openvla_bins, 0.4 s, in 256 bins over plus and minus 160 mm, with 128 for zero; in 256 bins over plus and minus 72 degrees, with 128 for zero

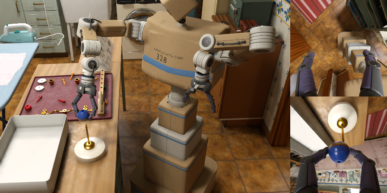R -280 85 1399, -15 98 12, 95 18 -27, 47, tips 0 -31 146, 0 33 146. L 245 40 1407, 1 81 58, -84 -31 45, 126, tips 0 75 146, 0 -74 147. Base. Camera 1894, -1 -81 -58

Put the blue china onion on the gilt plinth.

133 139 122 129 127 127 67 128 128 128 128 128 128 128 128 128 128 128 128 255 128 128 128 128 128 128 128 128 128
